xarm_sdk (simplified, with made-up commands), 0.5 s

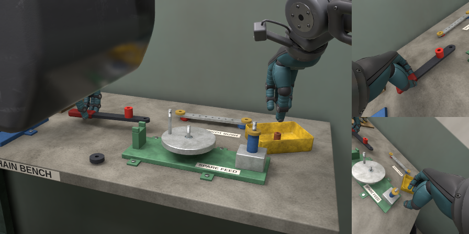R 454 -241 142, 0 0 -100, 95 30 0, 37, tips 15 21 125, 21 73 125, 4 74 125, -12 73 121. L 542 231 37, 0 -12 -99, -99 12 -2, 20, tips 17 -28 125, 20 -64 126, 4 -62 125, -12 -59 121. Base. Camera -218 -278 383, 87 31 -38, 34 -94 1
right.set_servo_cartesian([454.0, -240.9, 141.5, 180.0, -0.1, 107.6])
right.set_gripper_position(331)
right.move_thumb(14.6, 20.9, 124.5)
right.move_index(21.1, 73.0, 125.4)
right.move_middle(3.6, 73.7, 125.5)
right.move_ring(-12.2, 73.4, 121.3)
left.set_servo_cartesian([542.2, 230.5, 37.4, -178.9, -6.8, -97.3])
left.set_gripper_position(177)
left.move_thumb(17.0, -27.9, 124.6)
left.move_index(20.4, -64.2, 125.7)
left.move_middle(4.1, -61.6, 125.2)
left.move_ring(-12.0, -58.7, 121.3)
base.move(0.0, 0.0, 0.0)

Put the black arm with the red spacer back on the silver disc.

right.set_servo_cartesian([454.2, -240.8, 141.5, 180.0, -0.1, 107.6])
right.set_gripper_position(333)
right.move_thumb(14.7, 20.7, 124.5)
right.move_index(21.1, 73.1, 125.3)
right.move_middle(3.6, 73.7, 125.4)
left.set_servo_cartesian([540.5, 226.3, 99.3, -178.8, -7.0, -97.3])
left.set_gripper_position(48)
left.move_thumb(19.7, -77.9, 95.6)
left.move_index(19.7, -31.2, 109.8)
left.move_middle(4.6, -45.9, 118.0)
left.move_ring(-11.3, -52.4, 119.2)
base.move(0.0, 0.1, 0.0)
